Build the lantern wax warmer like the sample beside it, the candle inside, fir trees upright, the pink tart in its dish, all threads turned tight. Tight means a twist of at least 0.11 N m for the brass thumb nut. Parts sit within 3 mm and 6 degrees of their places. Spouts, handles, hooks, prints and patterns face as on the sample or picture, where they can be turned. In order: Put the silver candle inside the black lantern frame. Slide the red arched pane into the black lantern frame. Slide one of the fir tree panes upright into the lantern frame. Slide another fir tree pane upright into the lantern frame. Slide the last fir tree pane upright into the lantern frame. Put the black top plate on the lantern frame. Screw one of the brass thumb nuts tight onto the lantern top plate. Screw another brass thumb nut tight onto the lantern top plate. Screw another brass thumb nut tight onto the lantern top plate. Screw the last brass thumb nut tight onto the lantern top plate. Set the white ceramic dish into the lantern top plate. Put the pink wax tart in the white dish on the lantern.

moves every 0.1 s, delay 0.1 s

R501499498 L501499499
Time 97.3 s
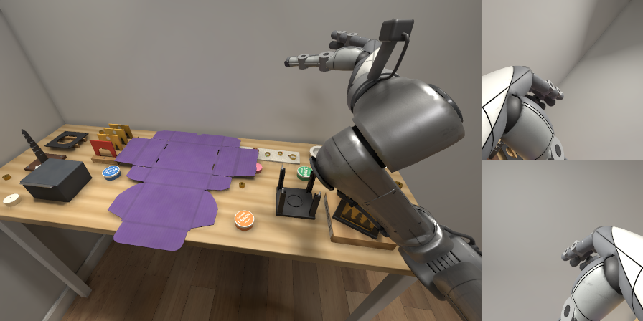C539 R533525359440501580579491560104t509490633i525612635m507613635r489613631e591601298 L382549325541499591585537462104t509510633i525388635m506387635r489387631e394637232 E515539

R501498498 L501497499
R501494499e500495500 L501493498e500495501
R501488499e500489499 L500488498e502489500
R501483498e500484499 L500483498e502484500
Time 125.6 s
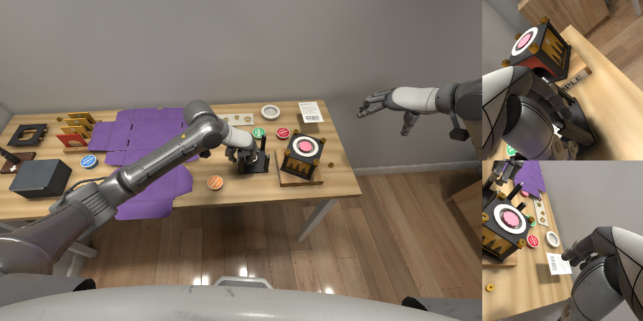C556 R599617359508597524422491561104t509490633i525612635m507613635r489613631e629610257 L500657356499600506400500493028t515472634i526428635m507428635r489456571e409622299 E503556

Lt500497500i500505500m500505500
Lt500497500i500505500m500505500
Lt500497500i500505500m500505500
Lt501497500i500505500m500505500
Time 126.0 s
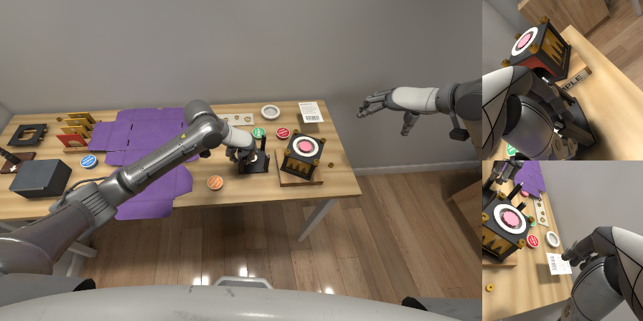C556 R599617359508597524422491561104t509490633i525612635m507613635r489613631e629610257 L500657356499600506400500493018t515469634i526434636m507434635r489456571e409622299 E503556

Lt501496500i500501500m500505500
Lm500501500
Lt501496500
Lt501497500
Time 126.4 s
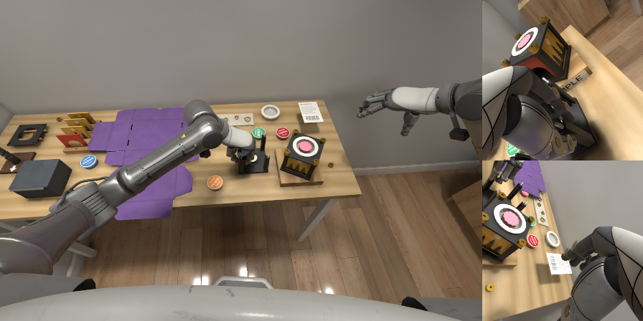C556 R599617359508597524422491561104t509490633i525612635m507613635r489613631e629610257 L500657356499600507400500493012t516464634i526435636m507436636r489456571e409622299 E503556

Lt501497501
Lt500501500i500502499m500501499
Lt500495498i499505498m500505498r500500499
Lt501488496i499508498m499508497r500500497
Lt501484494i498510497m499509496
Lt501485495r500500497
Lt501485495i498510497m500505498r500500497
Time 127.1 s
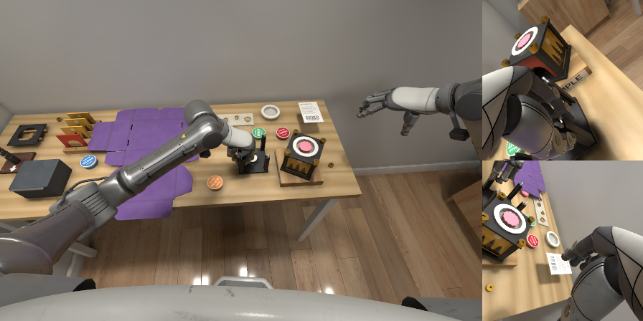C556 R599617359508597524422491561104t509490633i525612635m507613635r489613631e629609257 L499657356499600507400500493007t517461634i526436636m506440634r489456569e409622299 E503556

L499499498500501500500t501486495i498511496m500501500r500500497
Lt501485495r500500497
Lt501485495i498512496r500499497
Lt500485495r500499497
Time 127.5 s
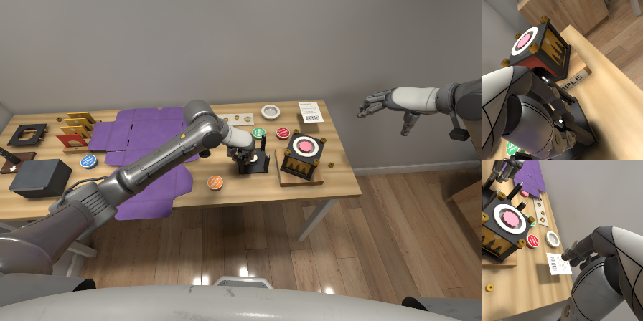C556 R599617359508597524422491561104t509490633i525612635m507613635r489613631e629609257 L499657356499600506400500493005t517461633i526436636m506442633r489456565e409622299 E503556

L495499497t500485495r500499497
L490499495t500486495
L487499493t500487495i497514495m500502499r500499498
L485499492t499490496i497514495m500503499
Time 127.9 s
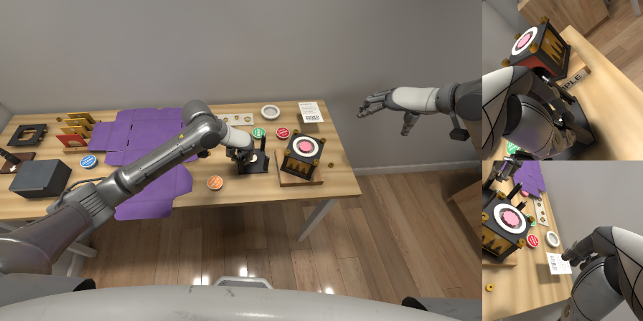C556 R599617359508597524422491561104t509490633i525612635m507613635r489613631e628609257 L498657356500600507400500493005t517458633i526433637m506441634r489455562e407622298 E503556

L484500492t499491497m500505498r500499499
L484500493t498492497i497518494r500499499
L485500494t498493497i497517494
L486500495t498492497i497518494
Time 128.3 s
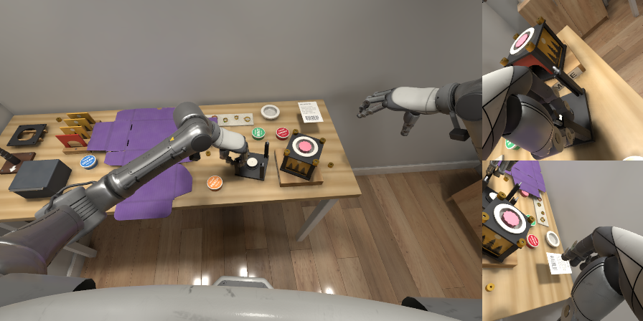C556 R599617359508597524422491561104t509490633i525612635m507613635r489613631e628609257 L493657354500600507400500493004t518456632i526433636m506439635r489454560e403622295 E503556

L489500497t498492497i497515495
Lt498492497i497516494
Lt498493498i496515495
Lt498492497i496517494
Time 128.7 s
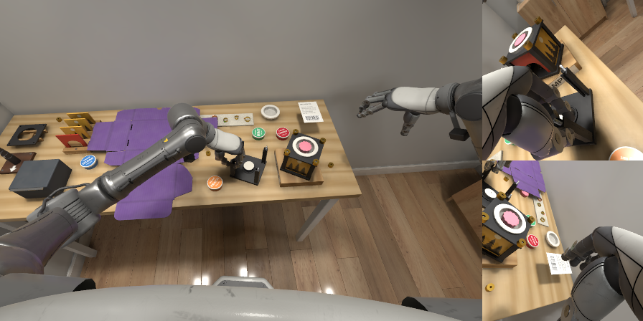C556 R599617359508597524422491561104t509490633i525612635m507613635r489613631e628609257 L490657353500600507400500494004t517457632i527433636m506439635r489454560e400621294 E503556

L499499499500500500500t498492497
Lt498491497
Lt498490497i497515495
Lt498489496i497514495m501504498
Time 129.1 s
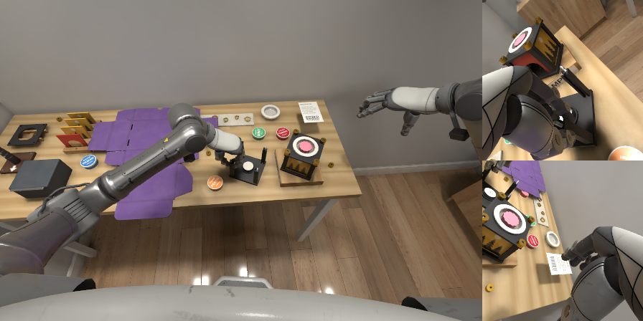C556 R599617359508597524422491561104t509490633i525612635m507613635r489613631e629609257 L490657353500600506400500494004t517459633i526436636m506441634r489454560e401621294 E503556

L499499499t498489496
Lt498489496
Lt498489496m500503499
Lt498488496
Lt498489496i497512495
Lt499495498i498506498m500501499
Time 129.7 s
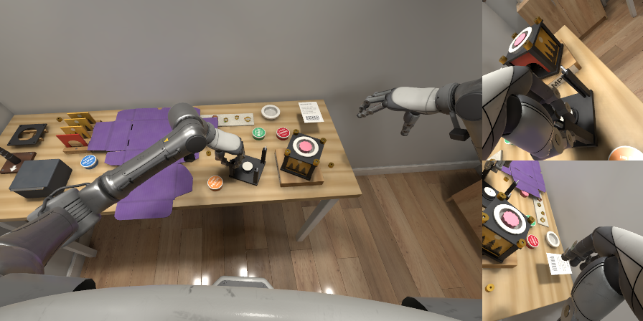C556 R600617359508597524422491561104t509490633i525612635m507613635r489613631e629610257 L490657353500600506400500494005t517460633i526436636m507441635r489454560e401621294 E503556

Lt500500499i500499500m500500499
Lt500501500m500499500
Li500499500m500499500
Lt500501500m500498500
Lt500501500i500499500m500497500
Lt499505500i500494499m500493500r500501501
Lt498509500i499491499m500486500r500502505
Lt498509501m500488501r500501507
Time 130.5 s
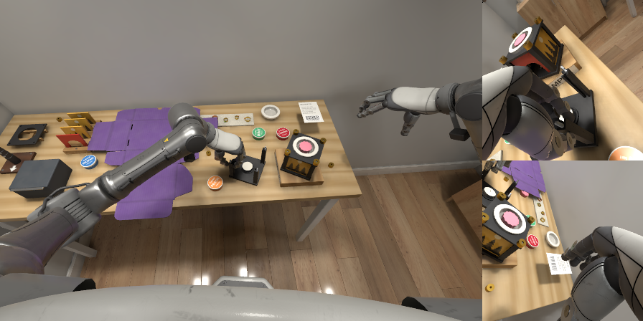C556 R600617359508597524422491561104t509490633i525612635m507613635r489613631e629610257 L490657353500600506400500494012t516463633i527433636m507437634r489454560e401621294 E503556

Li499497500m500493501r500500507
Lr500501506
Lr500501504
Lr500501503
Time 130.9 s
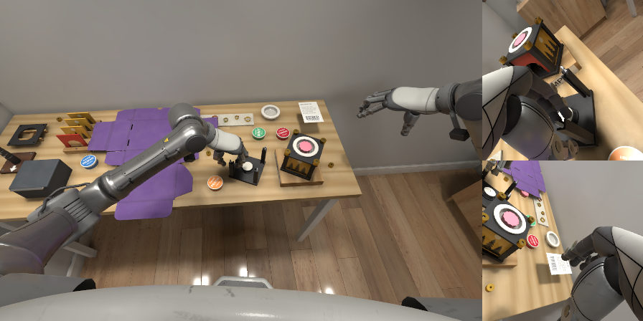C556 R600617359508597524422491561104t509490633i525612635m507613635r489613631e629610257 L490657353500600506400500494030t515472634i526426635m507426635r489455568e401621294 E503556

hold
hold
L498487499t500498500i500501500m500502500
L497474499t501495500i500504500m500505500
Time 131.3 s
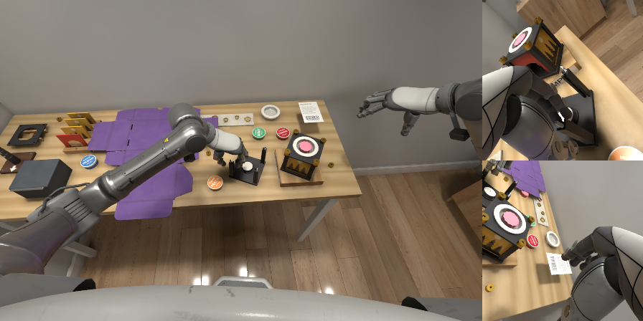C556 R600617359508597524422491561104t509490633i525612635m507613635r489613631e629609257 L490656353500600506400500494030t515472634i525426635m507426635r489456571e401621294 E503556

L496464499500499500500i500504500
L495459501501497499500t501496500i500504500m500505500
L487466505504492497500t501497500i500504500m500504500
L478478509507488495500t500496499i500502500m500502499
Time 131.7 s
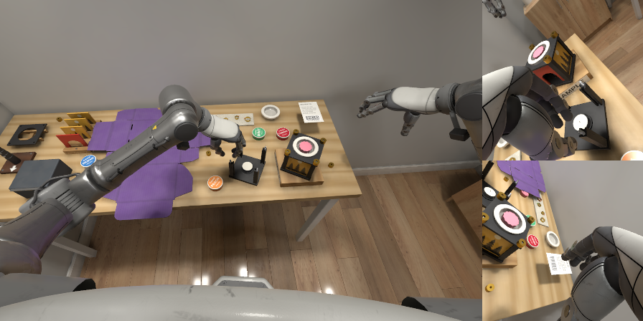C556 R599617359508597524422491561104t509490633i525612635m507613635r489613631e629610257 L487639354501600509401502488018t516467634i525431635m507432635r489456571e397617297 E503556

L473486511508485495500t500500501m500501500
L472488511508484494500t500499500m500501500e489510475
L468490511508484494500t500494498i500503499m500504499r500500499e489511472
L463492511508484495500t500499500i500501500m500501500r500501500
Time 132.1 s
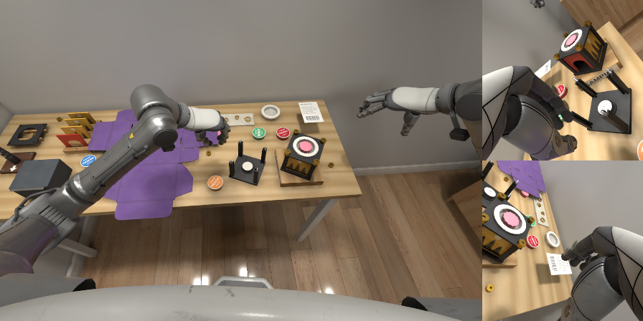C556 R600617359508597524422491561104t509490633i525612635m507613635r489613631e629610257 L478634359506598520406512469016t516465634i525433635m507434635r489456571e392619290 E503556

L457495510507483497500
L451497510506483497500m500498501r500500501
L448499509504484498500
L447500507503485499500e487501473
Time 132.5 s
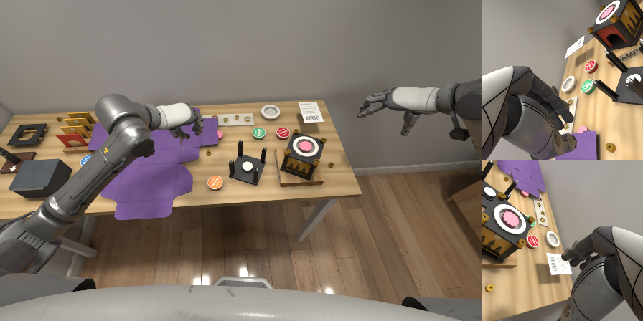C556 R600617359508597524422491561104t509490633i525612635m507613635r489613631e629609257 L458632365505595531417522448014t516465635i526433635m507434635r489457571e385622277 E503556

L447501507503486500500e488500475
L447502506502487500500e488498478
L447503506501488500500e488496481
L448504506501488500500e490495484
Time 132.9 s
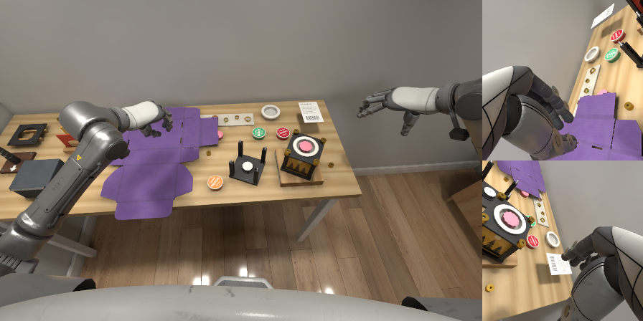C556 R600617359508597524422491561104t509490633i525612635m507613635r489613631e629610257 L435632369500594534430524433015t516465635i525433635m507434635r489456572e379621265 E503556

L448504505500488500500e491496485
L448504505500488501500
L448503506500488500500
L448503506500488500500
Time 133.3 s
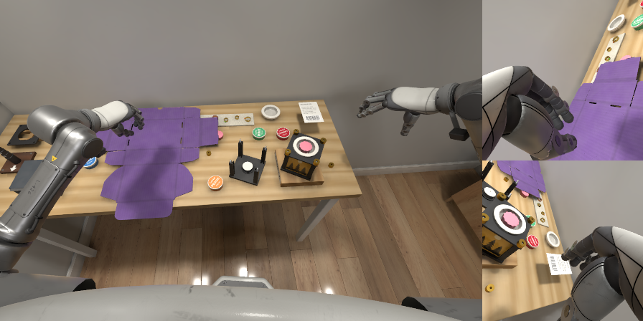C556 R600617359508597524422491561104t509490633i525612635m507613635r489613631e629610257 L412634372494594534443525421015t516465635i525433635m507434635r489456572e374619258 E503556

L448504506499488500500
L448504506498487499500
L448504507498487498500e497497503
L448505508497487497500e498496507
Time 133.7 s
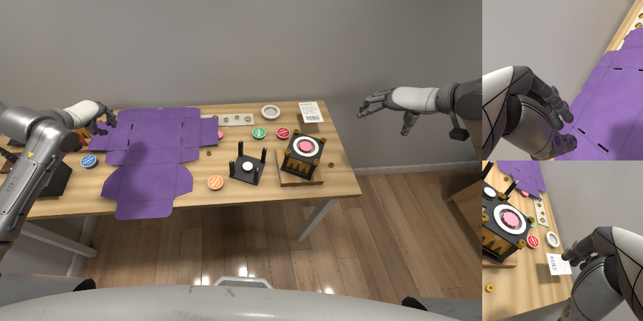C556 R600617359508597524422491561104t509490633i525612635m507613635r489613631e629610257 L388636376490595530460524412015t516465635i525433635m507434635r489456572e370616255 E503556

L448505509496487497500
L449505509496487496500
L449506509495486495500
L449506510494486495500
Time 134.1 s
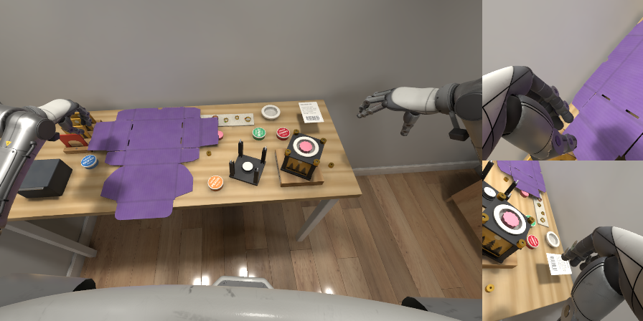C556 R600617359508597524422491561104t509490633i525612635m507613635r489613631e629610257 L366639380492597522479520404015t516465635i525433635m507434635r489456572e368613259 E503556

L450507511493486494500
L453506510494487494500
L461504508496490496500
L473503505497492497500
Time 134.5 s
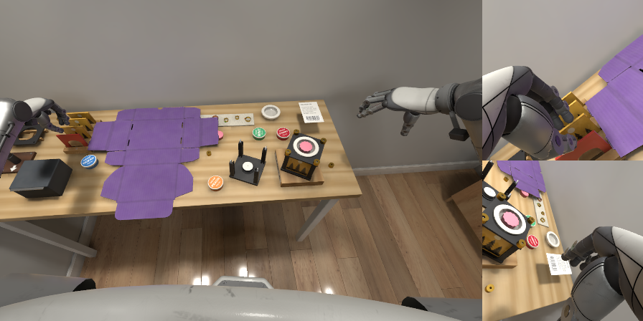C556 R600617359508597524422491561104t509490633i525612635m507613635r489613631e629610257 L344643384498599511500511401015t516465635i525433635m507434635r489456572e366607269 E503556

L487500502
L497499500
hold
hold
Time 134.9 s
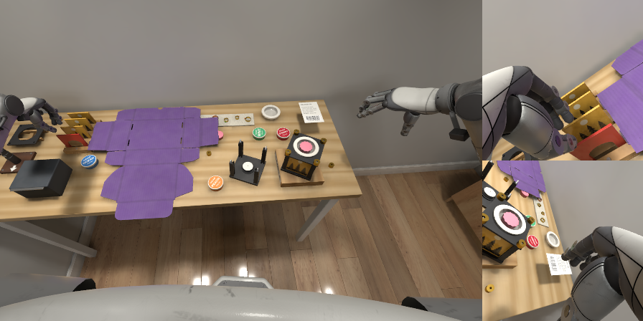C556 R600617359508597524422491561104t509490633i525612635m507613635r489613631e629610257 L339644386500600509506509401015t516465635i525433635m507434635r489456572e366604273 E503556

hold
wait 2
L502498499
hold
hold
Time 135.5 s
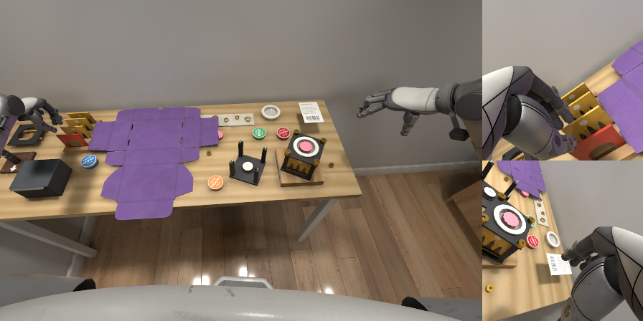C556 R600617359508597524422491561104t509490633i525612635m507613635r489613631e629610257 L339644386499600509506509401015t516465635i525433635m507434635r489456572e366605273 E503556

hold
L504510500499500500500
L508520500
L507524500
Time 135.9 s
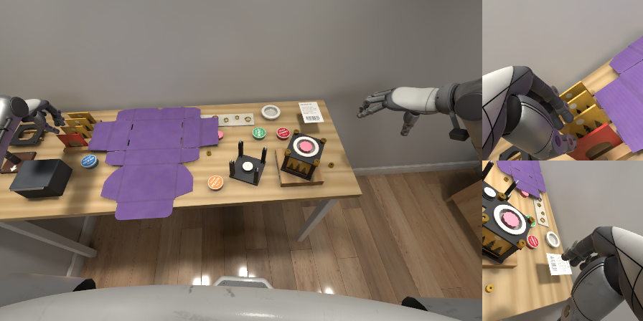C556 R600617359508597524422491561104t509490633i525612635m507613635r489613631e629610257 L341648386499600508506508400015t516465635i525433635m507434635r489456572e368606274 E503556

L505525500
L502521499
L501514499
L500506499
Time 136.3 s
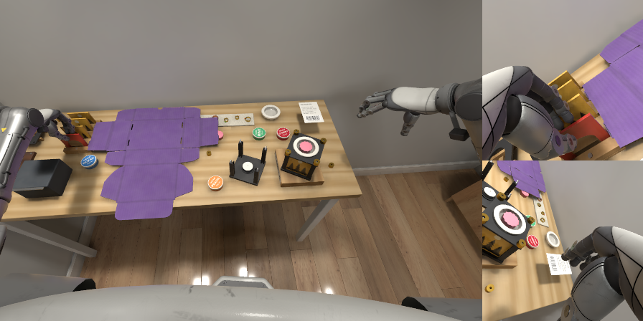C556 R600617359508597524422491561104t509490633i525612635m507613635r489613631e629610257 L342657386499600508506508400015t516465635i525433635m507434635r489456572e370609274 E503556

L501501499
hold
hold
Lt501497500i500501500m500502500
Lt501494500i500504500m500505500
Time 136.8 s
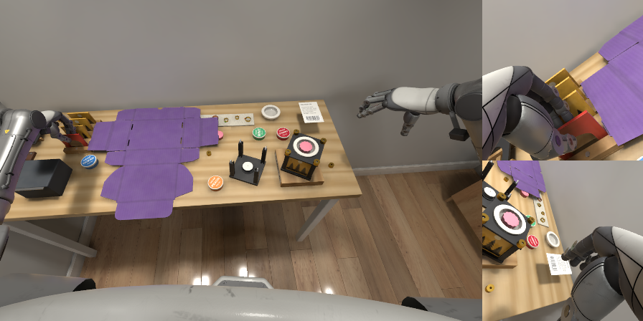C556 R600617359508597524422491561104t509490633i525612635m507613635r489613631e629610257 L342658386499600508506508400015t516465635i525433635m507434635r489456572e371610274 E503556

Lt501494500m500505500
Lt501495500i500505500m500505500
Lt501495500i500505500m500505500
Lt501495500i500505500m500505500
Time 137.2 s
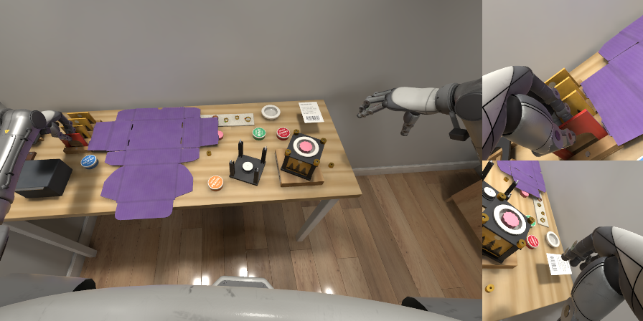C556 R600617359508597524422491561104t509490633i525612635m507613635r489613631e629610257 L342658386499600508506508400002t517458635i526439635m507440636r489456572e371610274 E503556

Lt500500499i500505500m500501500
Lt501495498i500502499m500503498
Lt501488496i499504498m499505497r500500498
Lt502481493i498505497m499508496r500500497
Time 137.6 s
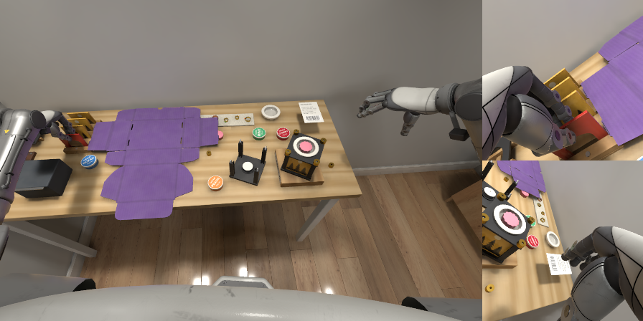C556 R600617359508597524422491561104t509490633i525612635m507613635r489613631e629610257 L342658386499600508506508400001t517459635i526441636m507441636r489456572e371610274 E503556

Lt502480493i498507497m499509496r500500497
Lt502482493r500500497
Lt502482493r500500497
Lt502483493i498508497r500500497
Lt502483493r500500497
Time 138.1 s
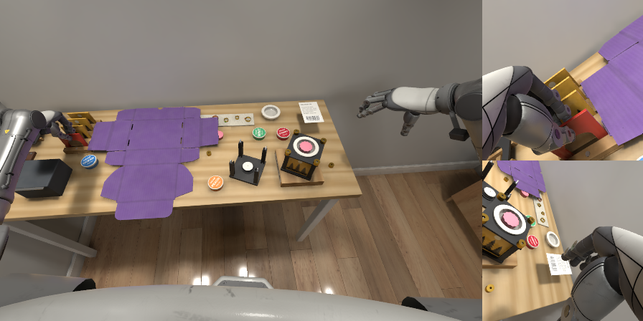C556 R600617359508597524422491561104t509490633i525612635m507613635r489613631e629610257 L342658386499600508505508400000t517456634i526441635m507441636r489456567e371610274 E503556

L500496499t501483493r500499497
L500485499t501483493r500499497
L501473499t501483493r500499497
L506463498501502501500t501483493
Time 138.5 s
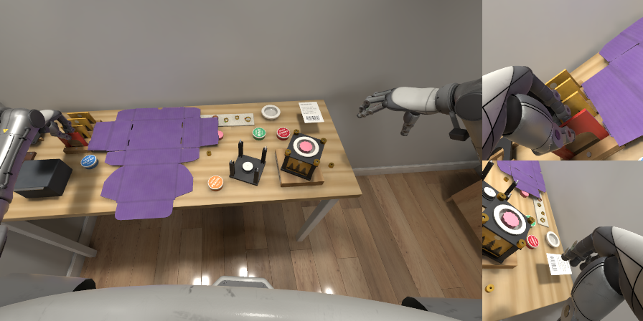C556 R600617359508597524422491561104t509490633i525612635m507613635r489613631e629610257 L342656386499600508506508400000t517456634i525441635m507441636r489456563e370609274 E503556

L514460497502505502500t501483494r500499498
L528469494503510504500t501483494
L541482492505514505500t501483494r500498499
L547489492506517506500t501482494m499508496e503511484
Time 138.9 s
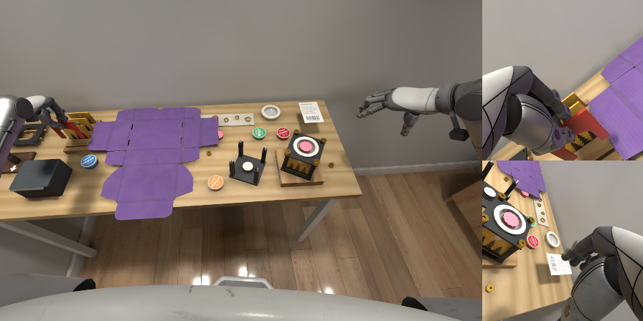C556 R600617359508597524422491561104t509490633i525612635m507613635r489613631e629610257 L348641385496599511497511401000t517457634i525441635m507442635r489454561e366606270 E503556

L548491492506517506500t501482493
L548493492505517506500t501482493
L548493492504518506500t501483493
L548493493504518505500t501483494
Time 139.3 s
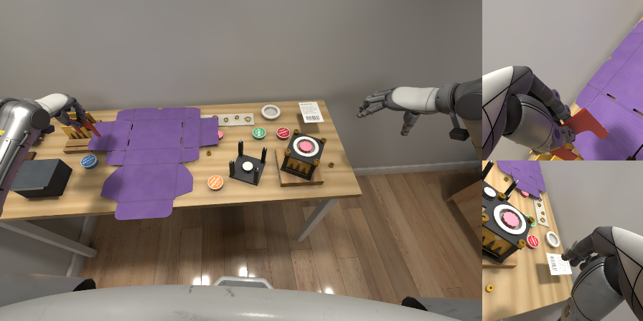C556 R600617359508597524422491561104t509490633i525612635m507613635r489613631e629609257 L368637382490597522471518406000t517456634i525441635m507442635r489453560e367610263 E503556

L548493493504518504500t501483494
L549494494503518504500t501483494
L549494495502518504500t500483493
L550495496502519503500t500483493e502498511
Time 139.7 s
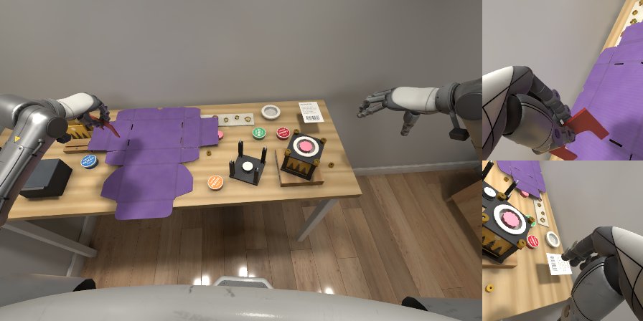C556 R600617359508597524422491561104t509490633i525612635m507613635r489613631e629609257 L389634380489595530446520418000t517456635i525441635m507442635r489453560e366610261 E503556

L550496496501519503500t500483493e503498514
L550496496500519503500t500483494e503497518
L550496497500519503500t500483494
L549496497499519502500t500483494
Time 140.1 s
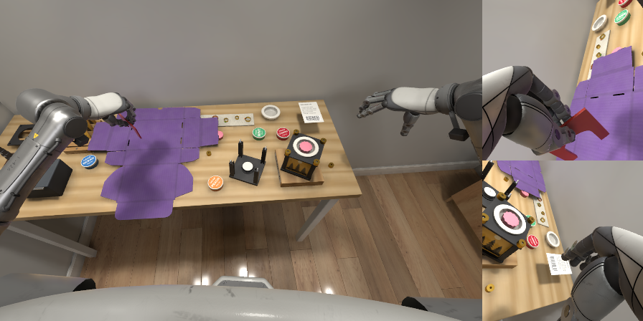C556 R600617359508597524422491561104t509490633i525612635m507613635r489613631e629610257 L411632378492594534425517437000t517456634i525441635m507442635r489453560e367609266 E503556

L550497497499520502500t500483493
L549497496498519502500t500483493
L549498495497519501500t500483493
L550498495497519501500t500483494e516498533
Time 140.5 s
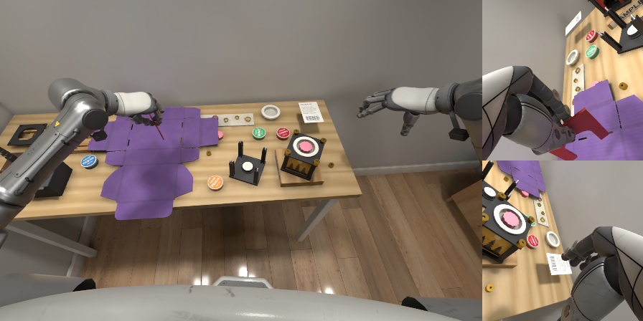C556 R600617359508597524422491561104t509490633i525612635m507613635r489613631e629610257 L432631376498594534409512460000t517456634i525441635m507442635r489453560e370607277 E503556

L549498494496519501500t500483494e520499534
L548499493494518501500t499483494
L548500492493518500500t499483493
L547500491493517500500t499483493
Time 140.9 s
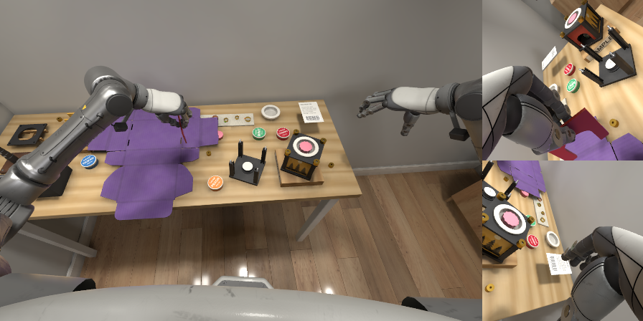C556 R600617359508597524422491561104t509490633i525612635m507613635r489613631e629610257 L454631373504596528401508487000t517457634i525441635m507442635r489453560e377606291 E503556

L545500490492517500500t499483493
L545501489491517500500t499483494
L545502488491516500500t499483494
L544502488491515500500t499483494
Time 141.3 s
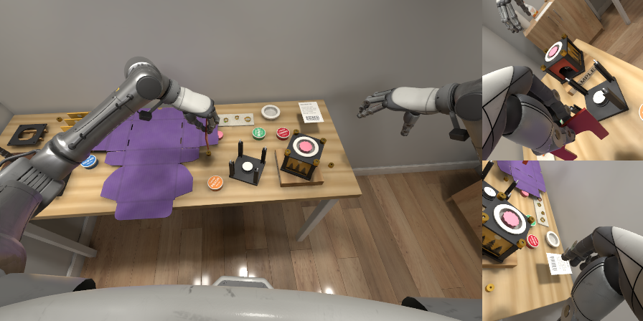C556 R600617359508597524422491561104t509490633i525612635m507613635r489613631e629610257 L475632368509599514401507512000t517456634i525441635m507442635r489453560e389604305 E503556

L540502489491514500500t499483493
L533501491493512500500t499483493
L523500493495509500500t499483493
L511499496t498483494
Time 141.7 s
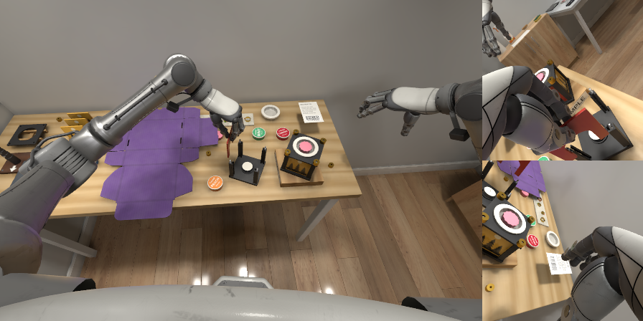C556 R599617359508597524422491561104t509490633i525612635m507613635r489613631e629609257 L492633363509600499406509532000t517456634i525441635m507442635r489453560e403602316 E503556

L502499498499501499500t498483494
Lt498483494
Lt498483494
Lt498483493m500507496
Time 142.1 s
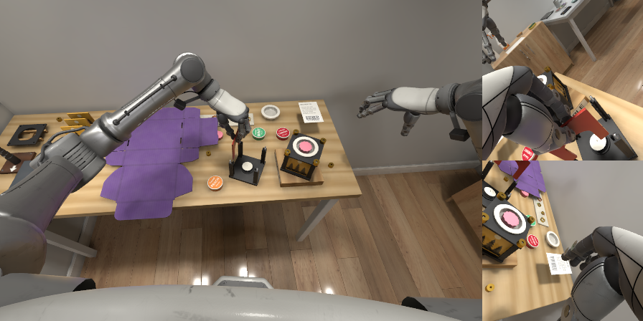C556 R599617359508597524422491561104t509490633i525612635m507613635r489613631e629610257 L495634362510599496407511536000t517457634i525441635m507442635r489453560e406602317 E503556

Lt498483493
Lt498483494
L498500499t498483494
Lt498483494
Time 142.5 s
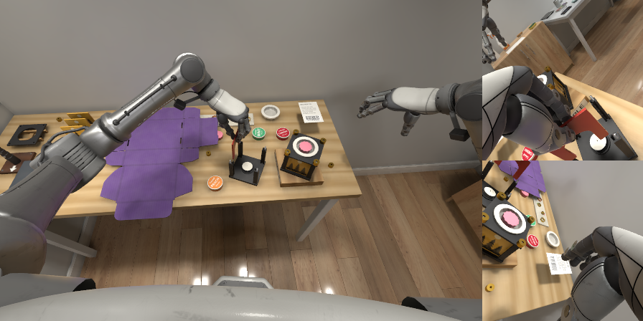C556 R599617359508597524422491561104t509490633i525612635m507613635r489613631e629610257 L495634362510599496407511535000t517456634i525441635m507442635r489453560e406602317 E503556

L498499499t498483494
Lt498483494
Lt498483494i499508497
L499500499500501500500t498483494
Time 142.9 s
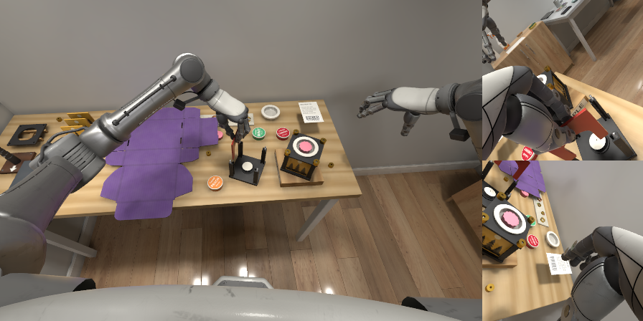C556 R600617359508597524422491561104t509490633i525612635m507613635r489613631e629610257 L495634362510599496407511535000t517456635i525441635m507442635r489453560e406602317 E503556

L498501499500504500500t498483493
L497503499500505500500t498483493
L497506499t498483493
L498508499500501500500t497483494
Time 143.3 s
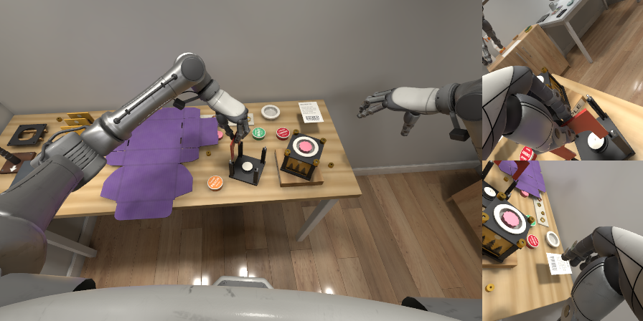C556 R600617359508597524422491561104t509490633i525612635m507613635r489613631e629610257 L494635362510599496409511540000t517456634i526441635m507442635r489453560e407601318 E503556

L499508499t497483494
L499512499t497483494
L499518499t498483493
L499524499t498483493
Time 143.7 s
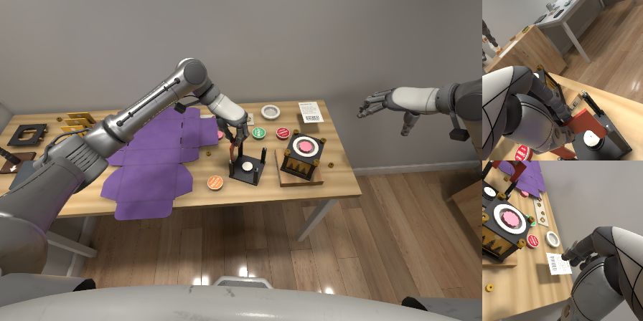C556 R599617359508597524422491561104t509490633i525612635m507613635r489613631e629610257 L494639362509599495409511540000t517456635i526441635m507442635r489453560e407603317 E503556

L499528499t497483493m499507497
L499526498t497483494
L499522499t497484494
L499517499t497484494
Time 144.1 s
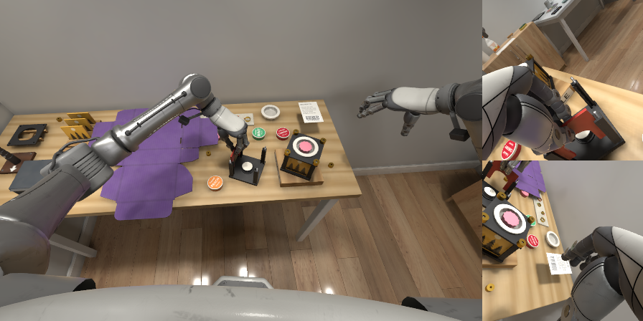C556 R599617359508597524422491561104t509490633i525612635m507613635r489613631e629610257 L494651362510599495409511540000t517456634i526441635m507442635r489453560e409607314 E503556

L498511499t497484494
L498506499t497484494
Lt497484494
Lt497484494
